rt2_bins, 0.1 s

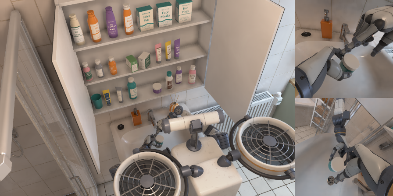R 408 49 1050, -4 20 -98, -9 98 20, 72, tips 15 -12 123, 15 106 124, 6 43 75, -10 40 66, -22 39 60. L 408 86 982, 12 -73 -68, -99 -16 0, 52, tips 16 -12 125, 24 -80 125, 7 -78 125, -10 -43 56, -22 -42 51. Camera -607 393 2531, 68 -17 -72, -30 -95 -6

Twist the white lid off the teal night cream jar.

0 128 130 124 129 128 128 69 128 130 129 128 126 129 128 128 128 128 128 128 128 128 128 128 128 128 128 128 128 157 128 128 128 128 128 128 128 128 128 128 128 128 128 128 128
